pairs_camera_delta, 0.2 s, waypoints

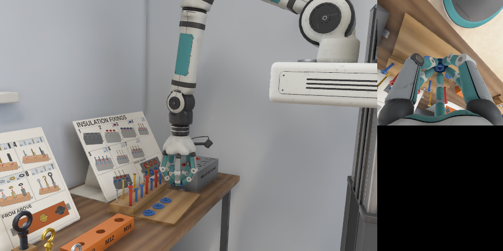R -33 176 1026, -4 99 16, -62 10 -78, 25, tips 0 -20 145, 21 -7 146, 12 16 145, -13 17 145, -21 -7 146. Base. Camera 432, 3 -99 -15

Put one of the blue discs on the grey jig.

position x=+12 y=-27 z=+35 rotation rx=-0.2 ry=+0.1 rz=-0.2 grip=-14 thumb thumb_x=+0 thumb_y=+1 thumb_z=-1 index index_x=-5 index_y=+2 index_z=-2 middle middle_x=-3 middle_y=-3 middle_z=-2 ring ring_x=+3 ring_y=-3 ring_z=-2 little little_x=+5 little_y=+2 little_z=-2 | base forward=+0 left=+0 turn_left=+0.0
